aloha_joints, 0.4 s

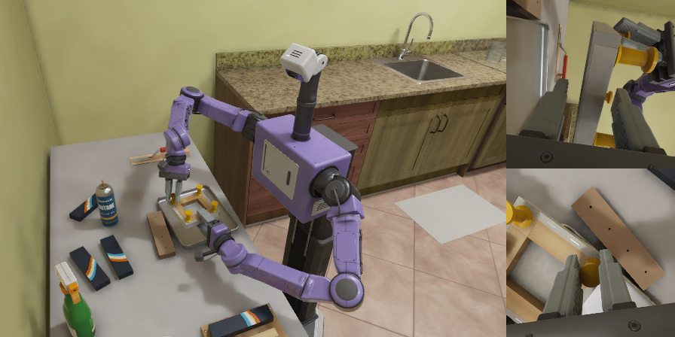R joints 110 55 80 118 -57 -84 -143, 476 -128 177, 22 26 -94, 77 -64 0, 22. L joints 44 52 110 117 152 29 -22, 417 -28 133, 8 -100 2, -4 2 100, 48. Torso joints 821. Base. Camera 832 817 987, -49 -67 -56, -84 54 8
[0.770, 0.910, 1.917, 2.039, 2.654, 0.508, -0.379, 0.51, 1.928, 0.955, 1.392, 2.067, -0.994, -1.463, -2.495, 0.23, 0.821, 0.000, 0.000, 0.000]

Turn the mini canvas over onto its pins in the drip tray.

[0.770, 0.910, 1.916, 2.039, 2.654, 0.508, -0.380, 0.11, 1.928, 0.956, 1.393, 2.065, -0.988, -1.463, -2.497, 0.13, 0.821, 0.000, 0.000, 0.000]
